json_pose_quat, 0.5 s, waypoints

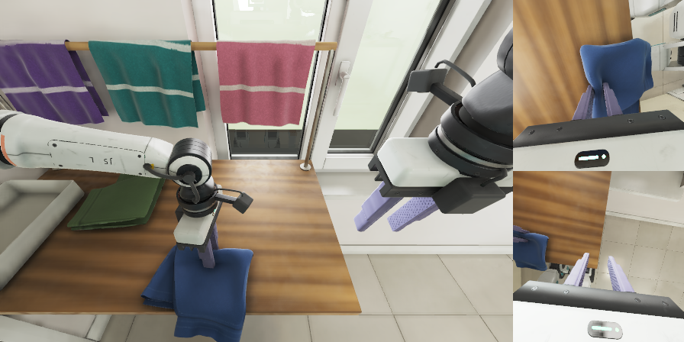R 333 -201 192, 17 0 -98, 0 -100 0, 46. L 356 105 19, -12 2 -99, -99 11 12, 24. Base. Head 0 42. Camera 153 0 467, 74 0 -67, 0 -100 0
{"right": {"position": [0.333, -0.201, 0.192], "rotation": [0.001, 0.996, 0.000, 0.088], "gripper": 0.046}, "left": {"position": [0.356, 0.105, 0.019], "rotation": [0.038, 0.664, -0.745, -0.045], "gripper": 0.024}, "base": [0.000, 0.000, 0.000], "head": [0.000, 0.734]}

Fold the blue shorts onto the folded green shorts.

{"right": {"position": [0.334, -0.201, 0.192]}, "left": {"position": [0.353, 0.107, 0.016], "rotation": [0.043, 0.663, -0.746, -0.047], "gripper": 0.007}, "head": [-0.002, 0.733]}
